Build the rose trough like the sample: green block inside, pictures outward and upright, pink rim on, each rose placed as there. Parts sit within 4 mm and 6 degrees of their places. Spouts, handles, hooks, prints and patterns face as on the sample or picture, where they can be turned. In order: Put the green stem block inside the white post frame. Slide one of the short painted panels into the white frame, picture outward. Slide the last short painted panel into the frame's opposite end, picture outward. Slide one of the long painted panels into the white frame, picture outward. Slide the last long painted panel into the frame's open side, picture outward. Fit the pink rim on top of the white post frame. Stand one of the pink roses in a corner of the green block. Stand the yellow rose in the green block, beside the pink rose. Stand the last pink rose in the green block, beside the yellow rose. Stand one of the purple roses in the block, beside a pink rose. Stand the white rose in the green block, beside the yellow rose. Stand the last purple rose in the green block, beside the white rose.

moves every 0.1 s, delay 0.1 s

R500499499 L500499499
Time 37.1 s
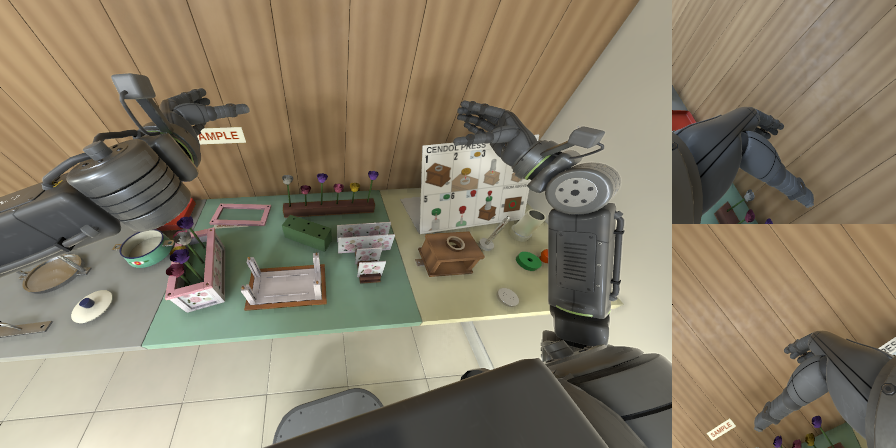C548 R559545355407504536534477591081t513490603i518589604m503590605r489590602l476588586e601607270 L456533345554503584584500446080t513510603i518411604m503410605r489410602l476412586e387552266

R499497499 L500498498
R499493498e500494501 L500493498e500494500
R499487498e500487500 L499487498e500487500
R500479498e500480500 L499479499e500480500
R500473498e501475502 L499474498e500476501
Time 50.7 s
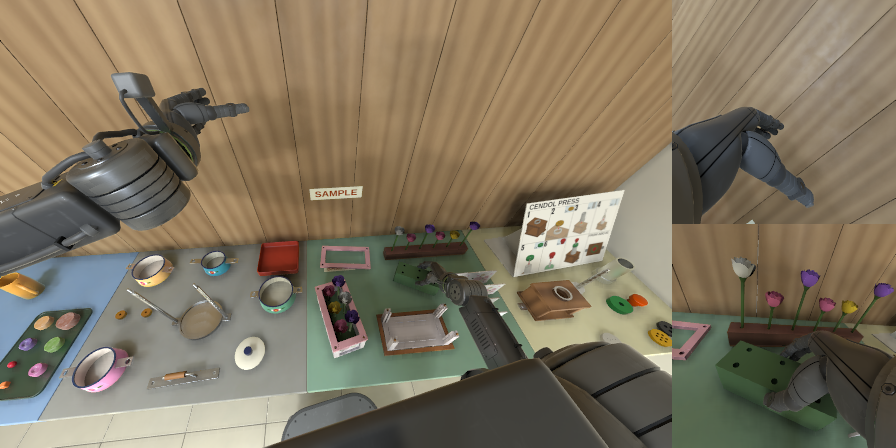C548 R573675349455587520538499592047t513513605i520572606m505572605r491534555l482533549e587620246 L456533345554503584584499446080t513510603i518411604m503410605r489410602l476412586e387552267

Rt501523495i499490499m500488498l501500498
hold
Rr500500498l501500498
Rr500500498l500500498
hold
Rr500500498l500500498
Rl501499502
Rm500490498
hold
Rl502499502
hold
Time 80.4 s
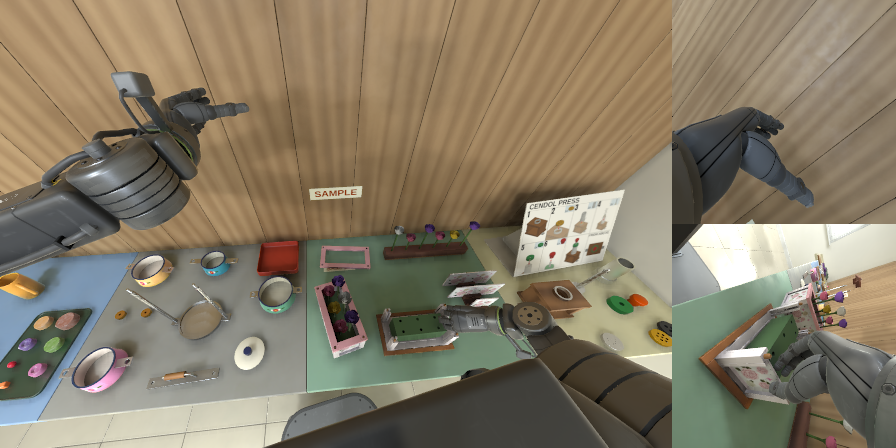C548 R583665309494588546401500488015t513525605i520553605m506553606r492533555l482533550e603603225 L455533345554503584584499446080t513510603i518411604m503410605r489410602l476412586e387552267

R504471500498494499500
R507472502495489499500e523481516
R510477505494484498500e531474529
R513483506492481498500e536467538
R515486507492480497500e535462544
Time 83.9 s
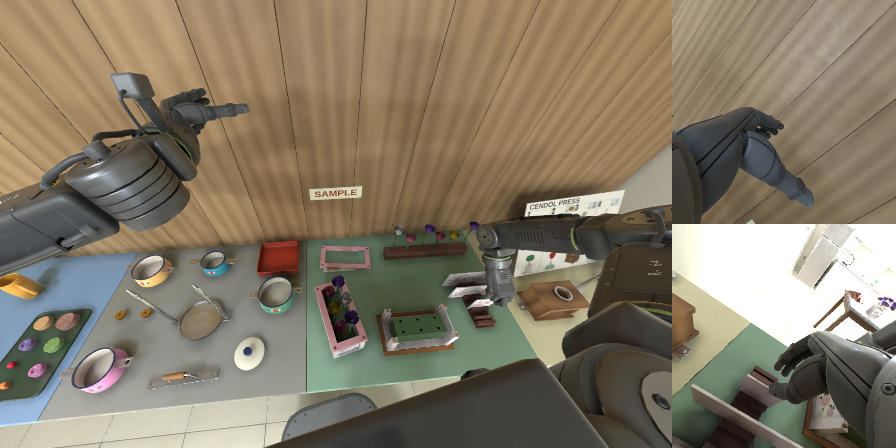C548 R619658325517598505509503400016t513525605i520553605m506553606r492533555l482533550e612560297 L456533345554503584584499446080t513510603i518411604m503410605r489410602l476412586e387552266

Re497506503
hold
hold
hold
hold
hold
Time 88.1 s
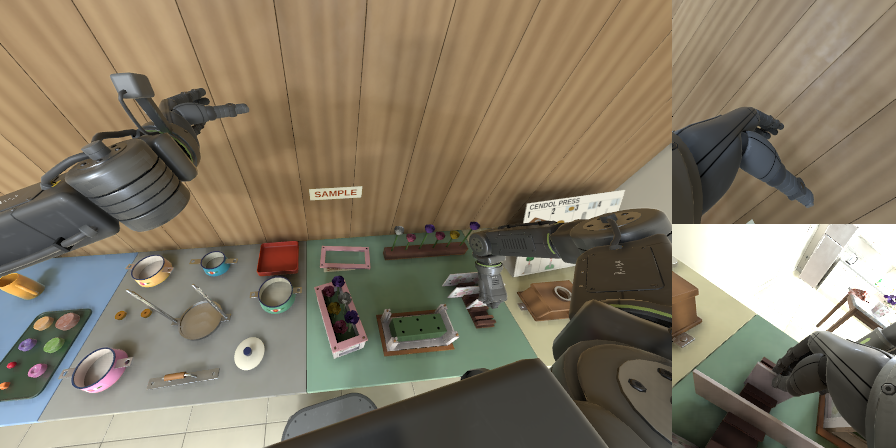C548 R619667326517598505509503400000t513533605i520545606m505545606r492533549l483532547e608566300 L456533345554503584584499446080t513510603i518411604m503410605r489410602l476412586e387552266

R485461495500506500500
R477462493499513500500e511478489
R470467492499518500500e505479497
R466474491499522500500e501482502
R465477491499523500500e502484499
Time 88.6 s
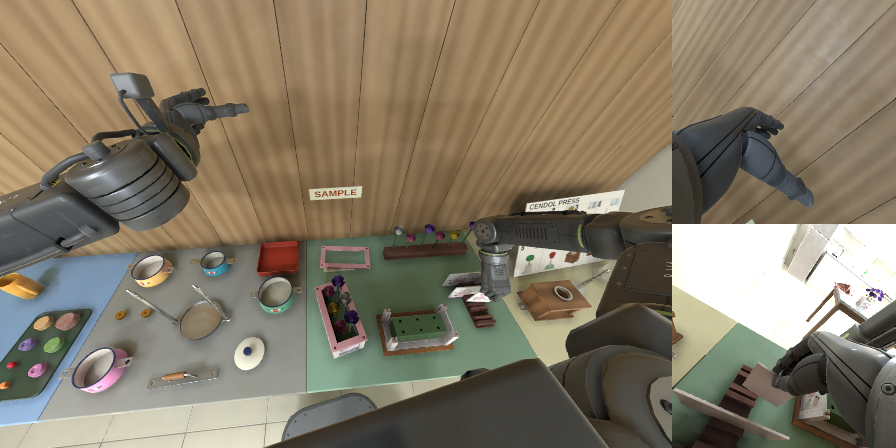C548 R612652324517598503496504400000t513533605i520545606m505545606r492533549l483532547e613557295 L456533345554503584584500446080t513510603i518411604m503410605r489410602l476412586e387552266

R465479490499523500500e504489496
R465481490499523500500e505493493
R464482489499523500500
R463483489499524501500
R462484489499524501500e508505486 Le500500501
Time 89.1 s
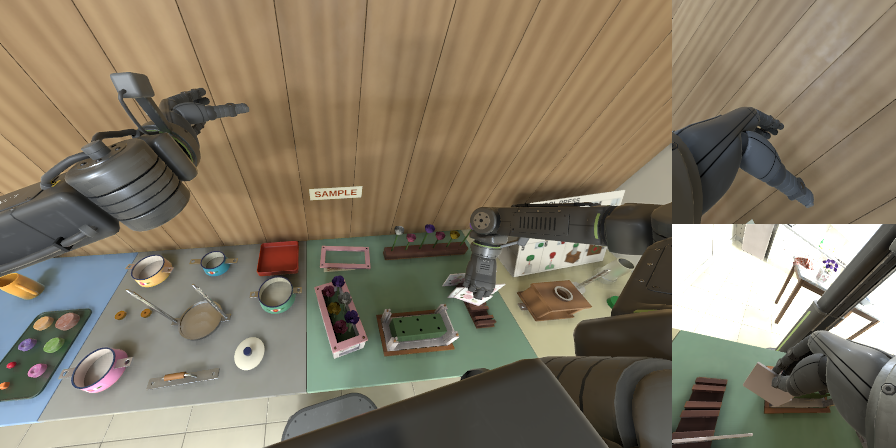C548 R596643320518598496462503407000t513533605i520545606m505545606r492533549l483532547e616552292 L456533345554503584584500446080t513510603i518411604m503410605r489410602l476412586e387552266

R462484490499524501500
R462485490499523501500
R462486489500523501500
R462487489500523501500
R462488489500523501500
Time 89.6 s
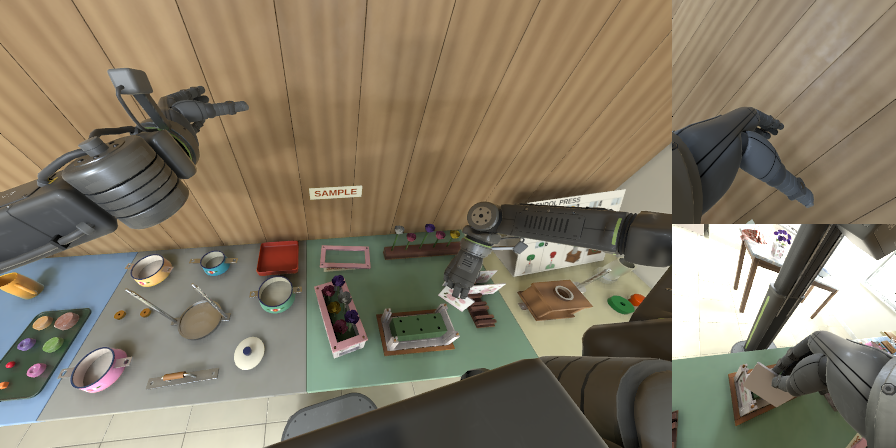C548 R580635315515598490432502427000t513533605i520545606m505545606r492533549l483532547e619553286 L456532345554503584584499446080t513510603i518411604m503410605r489410602l476412586e387551266

R461489489499524501500
R461490489499524501500
R461491489500523501500
R461492489500523501500
R460494488500523501500
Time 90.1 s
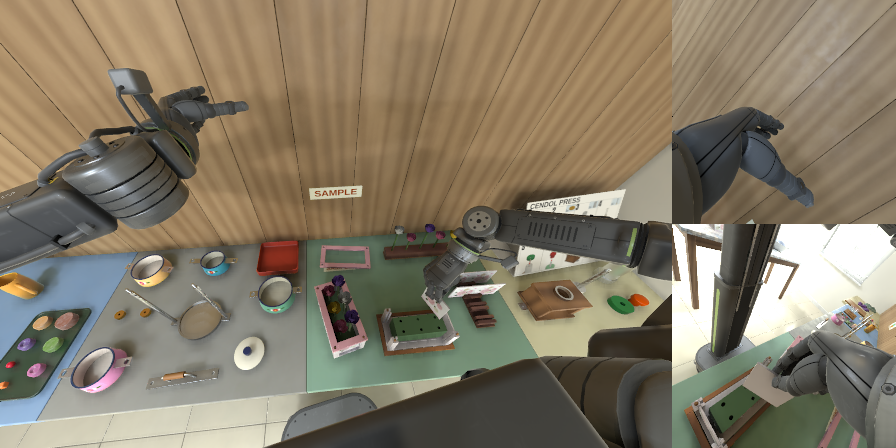C548 R563631311510598485411502455000t513533605i520545606m505545606r492533549l483532547e622554282 L456532345554503584584499446080t513510603i518411604m503410605r489410602l476412586e387551266

R460497488500523502500
R460504488500520502500
R462512489500516501500
R473523492e490507518
R486529495500505501500
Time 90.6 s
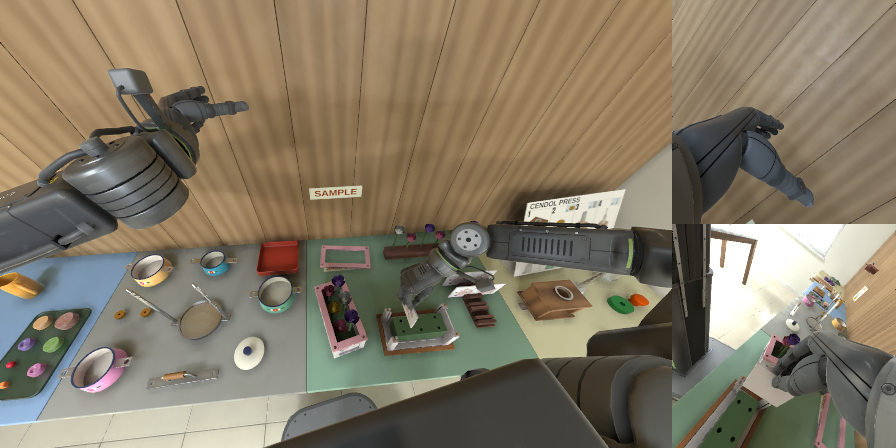C548 R545631306504598483401501485000t513533605i520545606m505545606r492533549l483532547e621554284 L456532345554503584584500446080t513510603i518411604m503410605r489410602l476412586e387551267

R495528497
R499520498
R500511499
hold
hold
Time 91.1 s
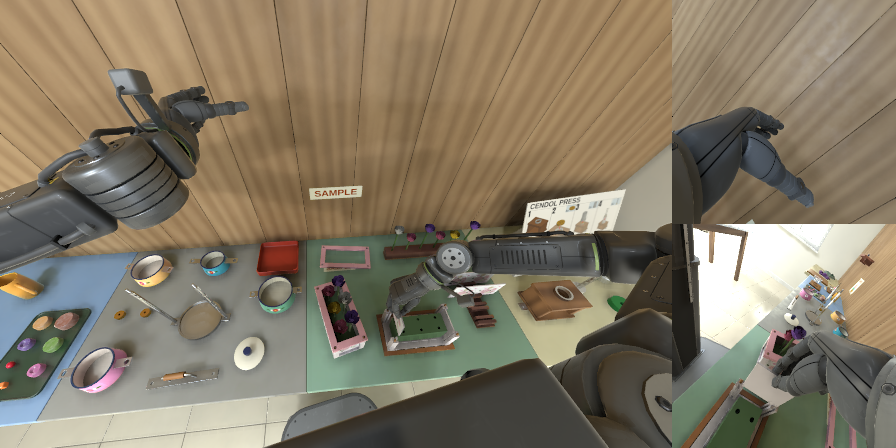C548 R542642305502598482401500489000t513533605i520545606m505545606r492533549l483532547e618558289 L456532345554503584584499446080t513510603i518411604m503410605r489410602l476412586e387551266

hold
hold
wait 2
R499503498500499502500
R498506499499499504500
R498510499499500504500
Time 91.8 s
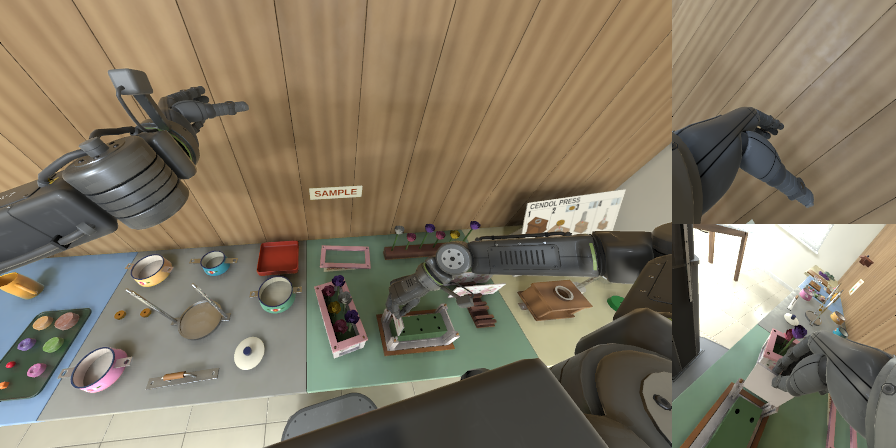C548 R542643305501598482401499489000t513533605i520545606m505545606r492533549l483532547e618558289 L456532345554503584584499446080t513510603i518411604m503410605r489410602l476412586e387551266

R498511499499500503500
R499511499499500502500
R499508499
R500505499
hold
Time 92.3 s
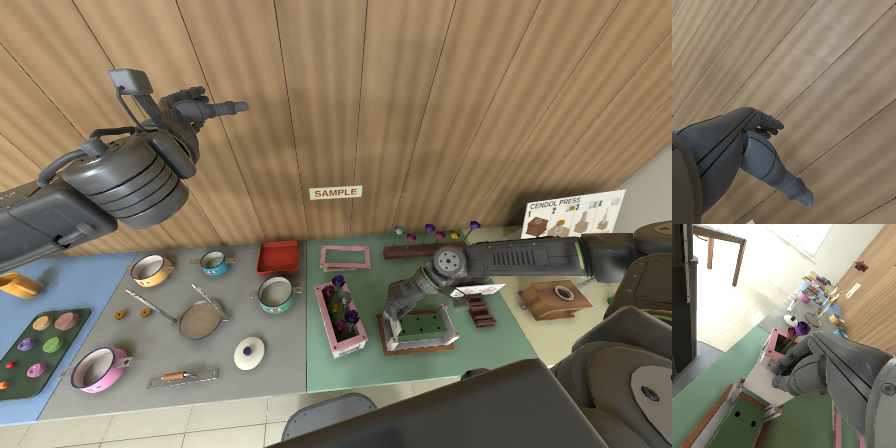C548 R541647305497598481401495488000t513533605i520545606m505545606r492533549l483532547e616560291 L456532345554503584584499446080t513510603i518411604m503410605r489410602l476412586e387551266

hold
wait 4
R500509498
R500519498
R499529499
R499533499
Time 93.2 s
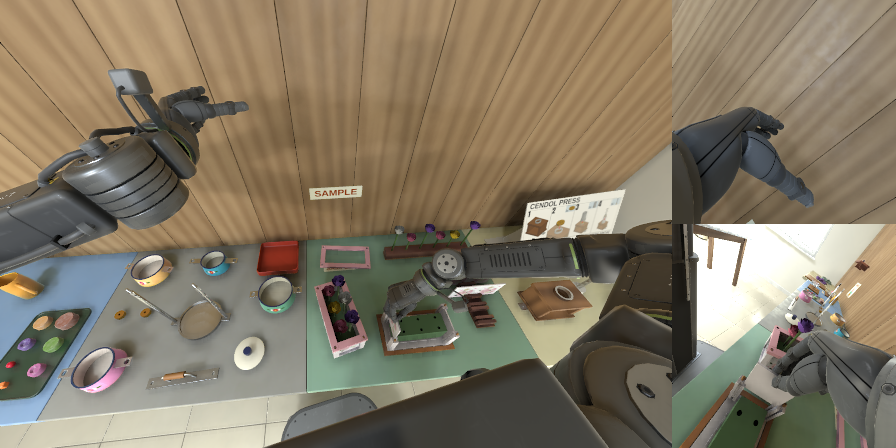C548 R541651305497598481401495489000t513533605i520545606m505545606r492533549l483532547e615562293 L456532345554503584584499446080t513510603i518411604m503410605r489410602l476412586e387551266

R499532499
R500527499
R500520499
R500514499
R499508499
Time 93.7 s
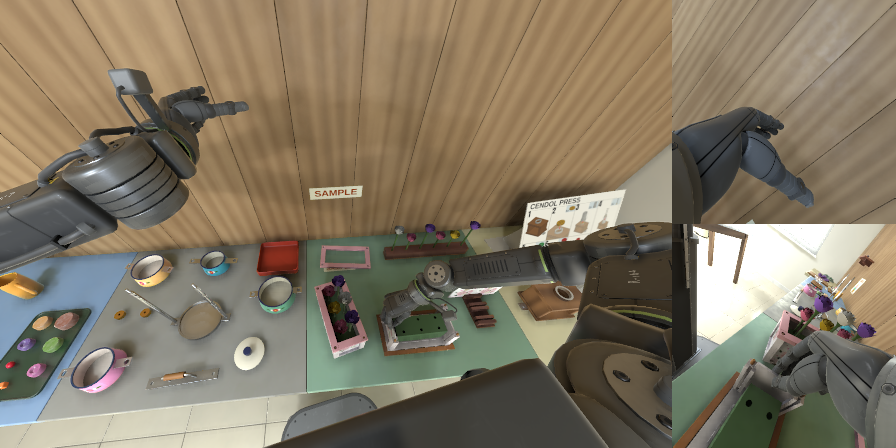C548 R541664305497598480401495488000t513533605i520545606m505545606r492534549l483532547e610569296 L456532345554503584584499446080t513510603i518411604m503410605r489410602l476412586e387551266

R500503499
hold
hold
hold
Rt500505499i500498499m500498499
Rt500499500i500499500m500499500
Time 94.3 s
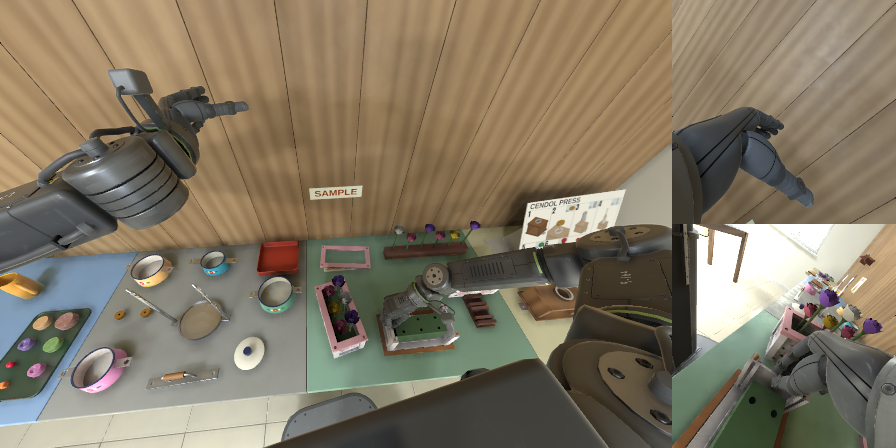C548 R541666305497598481401495488000t513533605i520545606m505545606r492533549l483532547e610570297 L456532345554503584584499446080t513510603i518411604m503410605r489410602l476412586e387551266

Ri500501500m500501500
Rt500499500i500502500m500502500
Rt500498500i500503500m500503500
Rt500497500i500503500m500503500
Rt500494500i500506500m500506500r500500502l500500501
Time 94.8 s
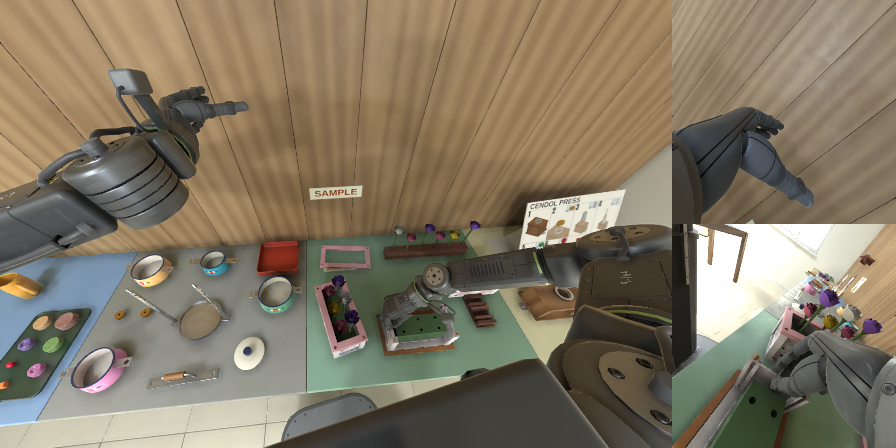C548 R541666305497598481401495488006t513530605i520548606m505548606r492533549l483532547e610570297 L456532345554503584584499446080t513510603i518411604m503410605r489410602l476412586e387551266

Rt500495499m500505499r500500503
Rr500499503
Rr500500502l500500501
Rr500500502
hold
Rl500501501
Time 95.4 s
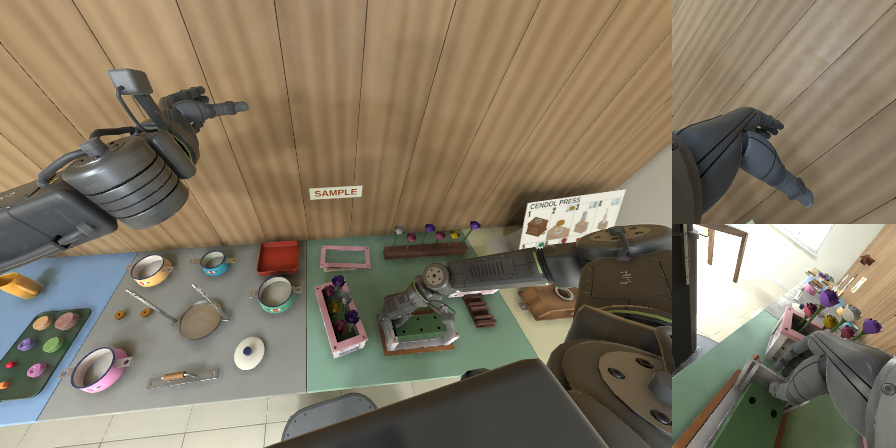C548 R541666305497598481401495488016t513525604i520553606m505553605r492533554l483532549e610570297 L456532345554503584584499446080t513510603i518411604m503410605r489410602l476412586e387551266

Rr499500501
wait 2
Rr500501501
Re502507493
Re505513486
Re507516482
R500500499e506517482
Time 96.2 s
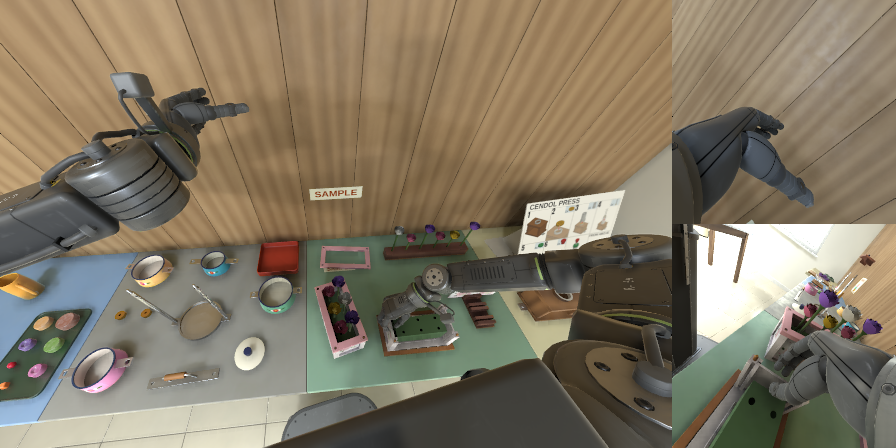C548 R541667305497598480401495488016t513525604i520553606m505553605r492534555l482533550e611573294 L456533345554503584584499446080t513510603i518411604m503410605r489410602l476412586e387551266

Re505517482
Re504518481
Re504518481
Re503519480
Re501520480
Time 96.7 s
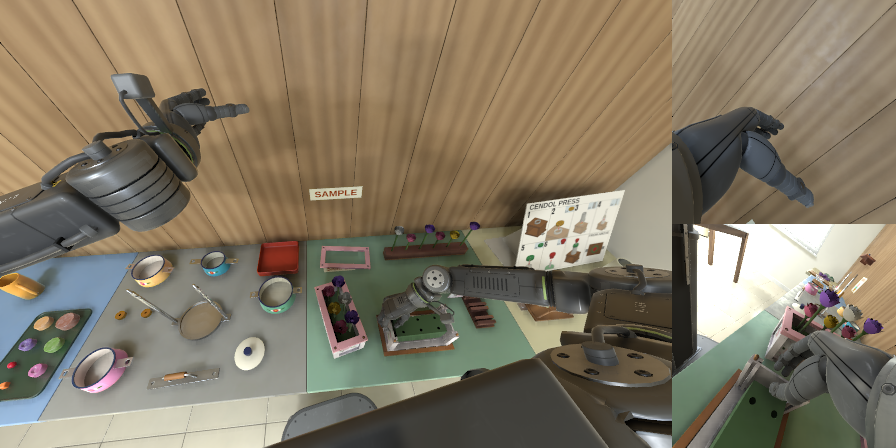C548 R541667305497598480401495488016t513525604i520553606m505553605r492534555l482533550e613580286 L456533345554503584584499446080t513510603i518411604m503410605r489410602l476412586e387551266

Re500520479
Re498523477
Re496525475
Re493528473
Re490531471
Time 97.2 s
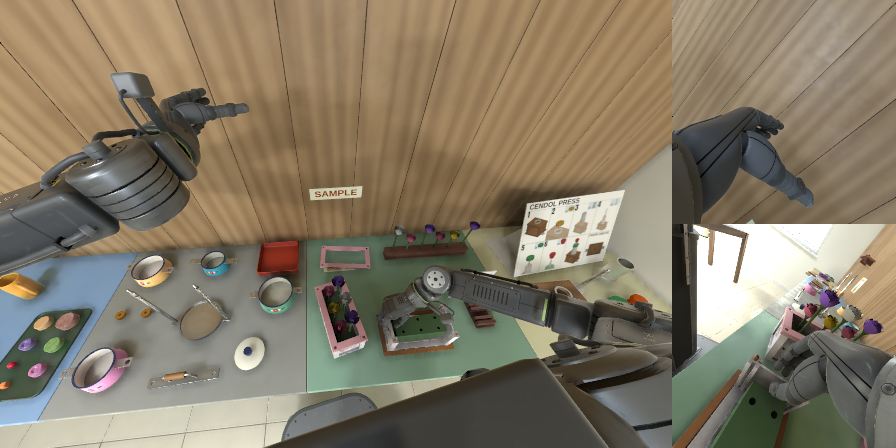C548 R541667305497598480401495488016t513525604i520553606m505553605r492534555l482533550e613590276 L456533345554503584584499446080t513510603i518411604m503410605r489410602l476412586e387551266

Re485534469
R500497500e483532470
R500488499e490518480
R502477500500501499500e501501491
R506463502499505499500
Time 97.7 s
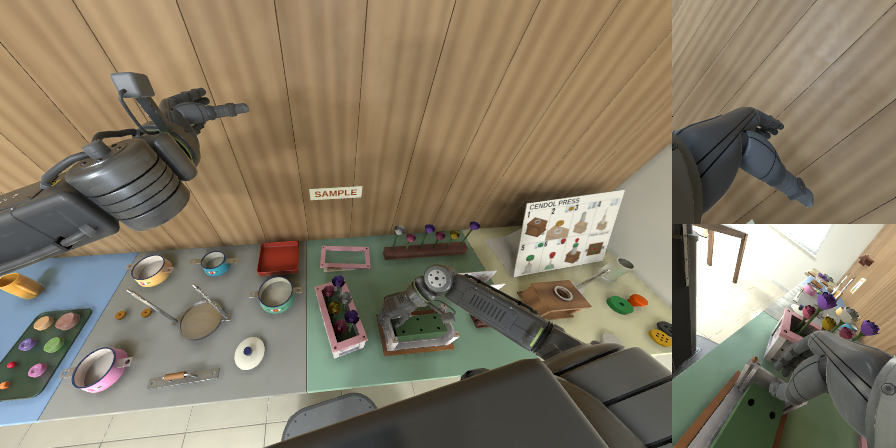C548 R541664305497598481401495489016t513525604i520553606m505553605r492534555l482533550e608602263 L456533345554503584584499446080t513510603i518411604m503410605r489410602l476412586e387551266

R512454505498509500500
R520455507497514500500
R526462509496518500500
R531471511496521500500
R534476512496522501500
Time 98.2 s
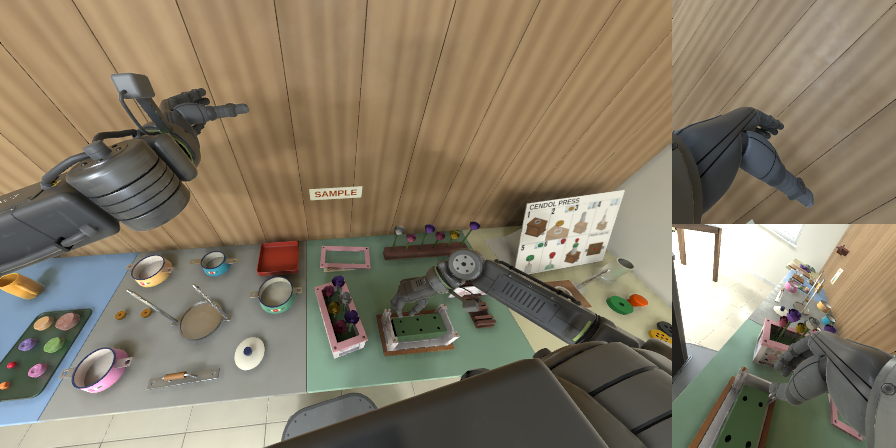C548 R549647308494597478400496508016t513525604i520553606m505553605r492534555l482533550e617592261 L456533345554503584584499446080t513510603i518411604m503410605r489410602l476412586e387551266

R537481513496522501500
R539484513496522501500
R540487514496522501500
R540490514496522501500
R541492514496522501500
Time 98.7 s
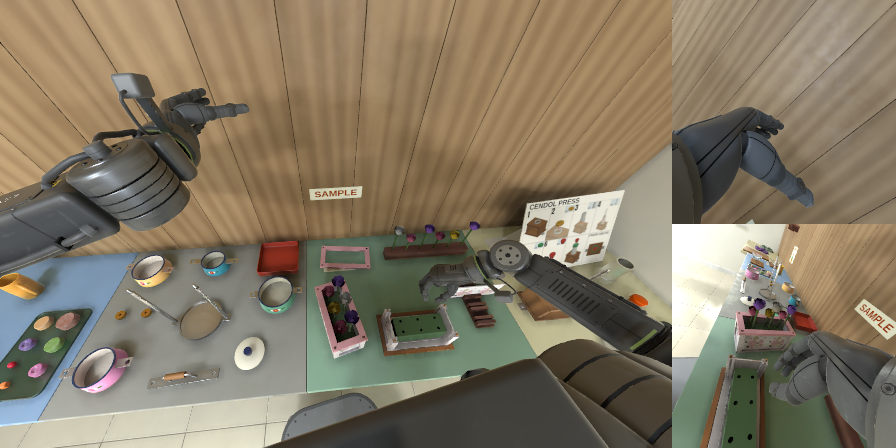C548 R565639315484596475409495541016t513525604i520553606m505553605r492534555l482533550e622583252 L456533345554503584584500446080t513510603i518411604m503410605r489410602l476412586e387551266

R541494514496522502500
R541497514497522502500
R541499514497522502500
R541501514497522502500
R541502514497522502500
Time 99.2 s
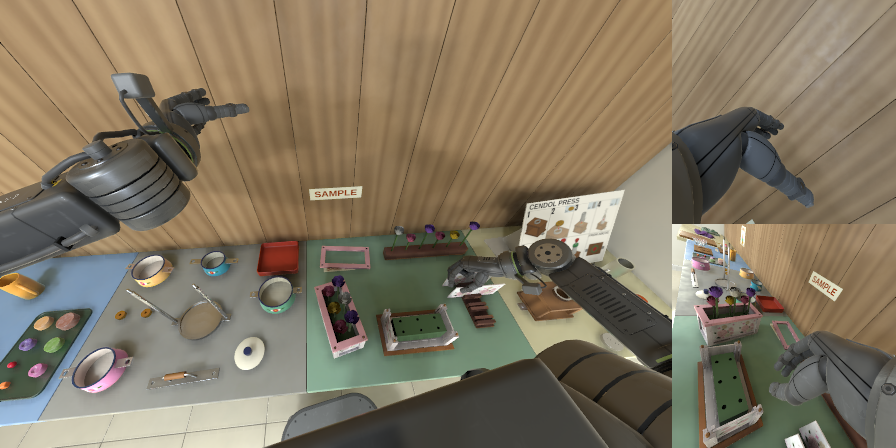C548 R583637322473593477428496569016t513525604i520553606m505553605r492534555l482533550e621584245 L455533345554503584584499446080t513510603i518411604m503410605r489410602l476412586e387551266

R541505514498522503500e499502498
R541508514498522503500
R540511514498522503500
R539513514498522503500
R537517513498522503500
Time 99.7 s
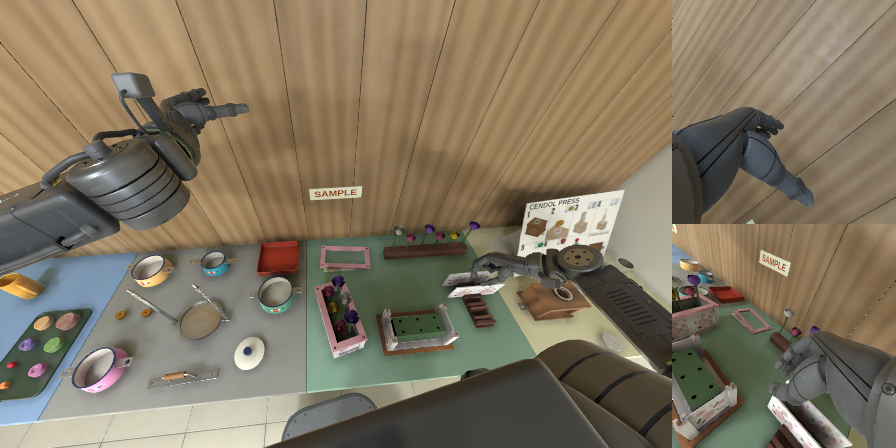C548 R602640329461591484455496589016t513525604i520553606m505553605r492534555l482533550e620586244 L455533345554503584584500446080t513510603i518411604m503410605r489410602l476412586e387551266

R535521512499521503500
R532527511499521503500
R528531509499519502500
R519534507500514502500
R511533505500508501500
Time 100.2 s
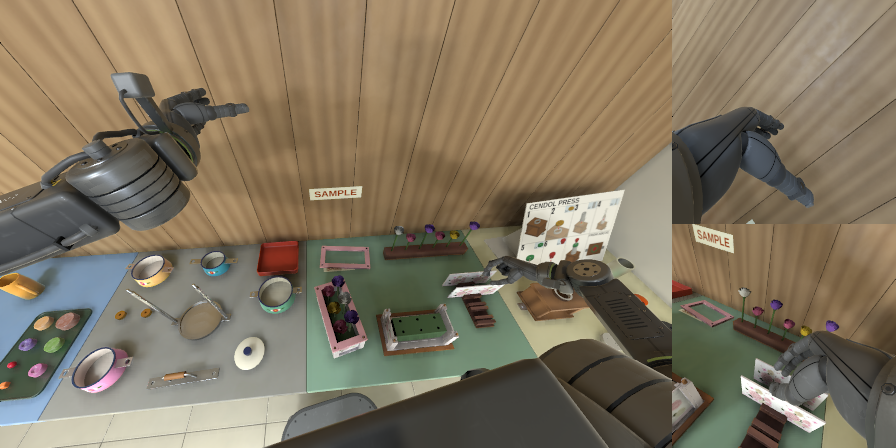C548 R617653335453588496487497599016t513525604i520553606m505553605r492534555l482533550e616593248 L455533345554504584584499446080t513510603i518411604m503410605r489410602l476412586e387551266

R504527503500504500500
R501519501
hold
R499504499
hold
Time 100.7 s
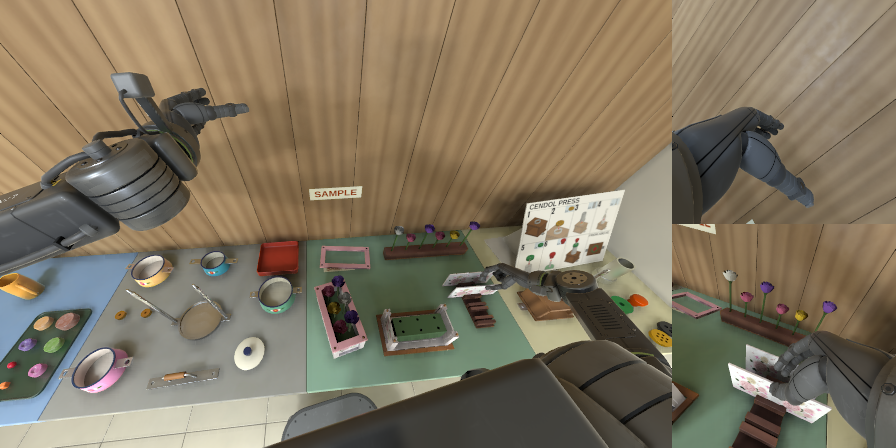C548 R618661336453588498490497600016t513525604i520553606m505553605r492534555l482533550e614597251 L455533345554503584584499446080t513510603i518411604m503410605r489410602l476412586e387551266

hold
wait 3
R500506499
R501513500501500500500
R501517500
R500514500
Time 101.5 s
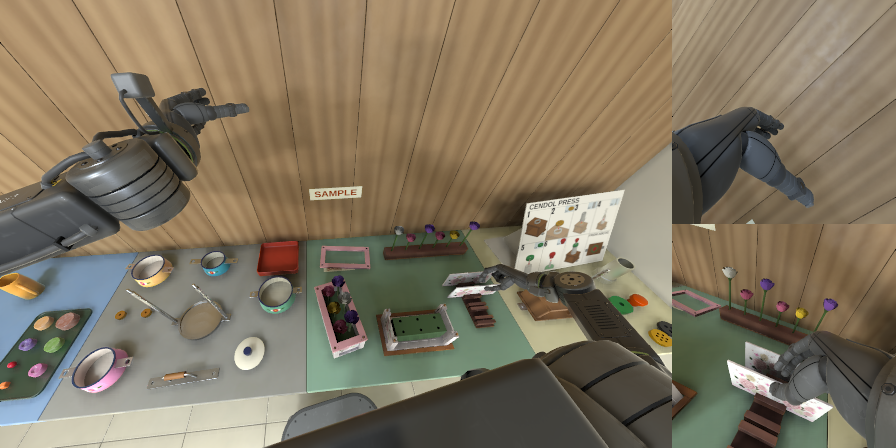C548 R619663336453588498490497600016t513525604i520553606m505553605r492534555l482533550e613599253 L455533345554503584584499446080t513510603i518411604m503410605r489410602l476412586e387551266

R499509499
hold
hold
hold
hold
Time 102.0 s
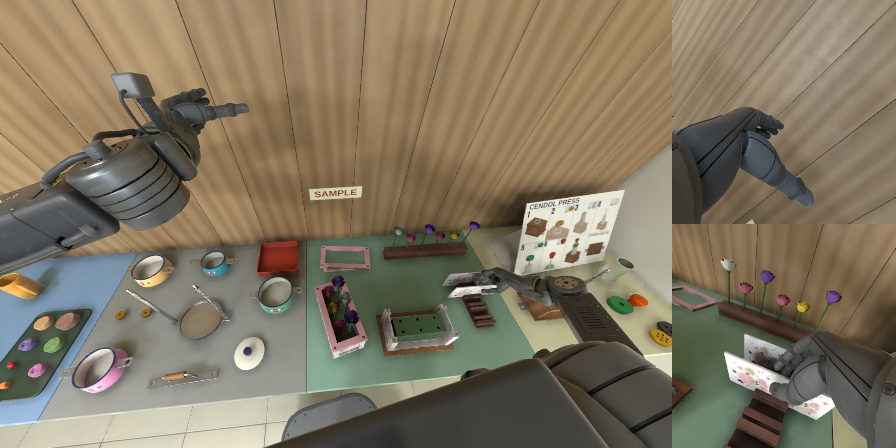C548 R619667336453588499490497599016t513525604i520553606m505553605r492534555l482533550e611601255 L455533345554503584584500446080t513510603i518411604m503410605r489410602l476412586e387551266

Rt500502500i500495499m500497500
Rt500504500i500493499m500495500
Rm500495500
Rt500504500i500495500m500495500
Rt500503500i500496500m500495500
Rt500503500i500496500m500495500
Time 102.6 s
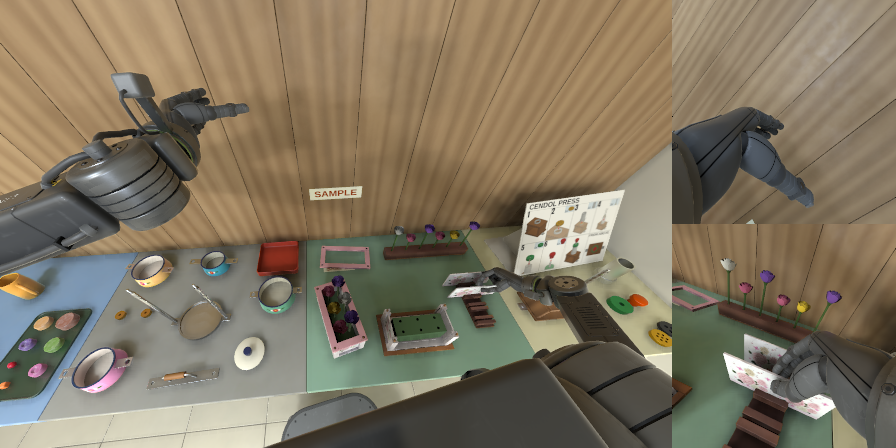C548 R619667336453588498490497599005t513529604i520547605m505548605r492534555l482533550e611601255 L455533345554503584584499446080t513510603i518411604m503410605r489410602l476412586e387551266

Rt500504500i500496500m500495500
Rt499500500i499499500m500499500
Rt500504498i499498498m499497498r500500499
Rt501508497i498496498m499496497r500500497l500500498
Ri499496498
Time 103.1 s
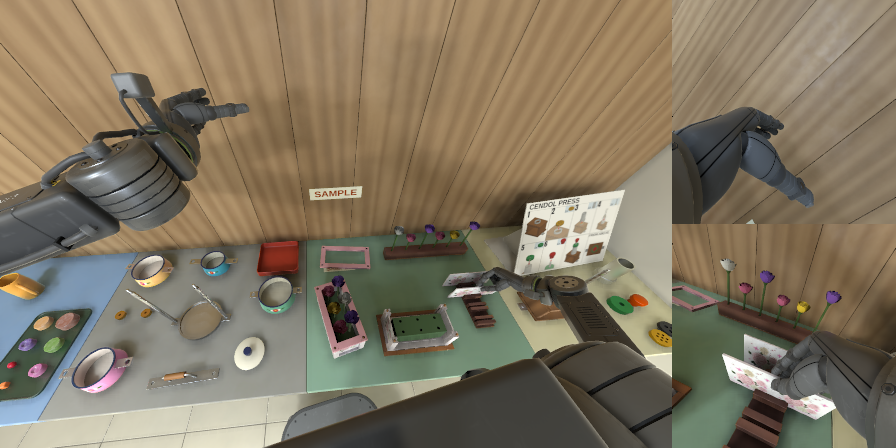C548 R619667336453588499490497599001t512531604i520544606m505545606r492534555l482533550e611601255 L455533345554503584584499446080t513510603i518411604m503410605r489410602l476412586e387551266

Rl501500498
Rr500500498l501500498
Rr500500498
Rr500500498l500500498
hold
Rr500500498l501499501
Rl501500501
Rl501500501
Rl501500501
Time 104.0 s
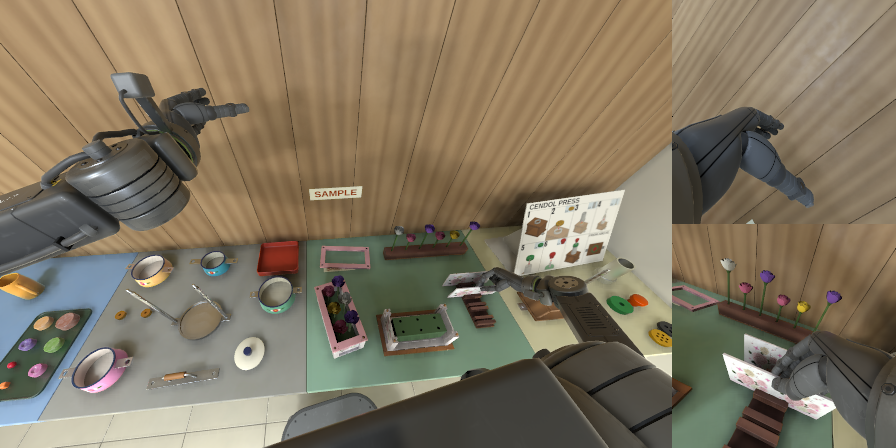C548 R619667336453588499490497599000t513532604i520544605m505544605r492534550l483532547e611601255 L455533345554503584584499446080t513510603i518411604m503410605r489410602l476412586e387551266

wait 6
R500490499e506493497
R500480499
R500466499
R497457497
R487452491
R475454483499500500500
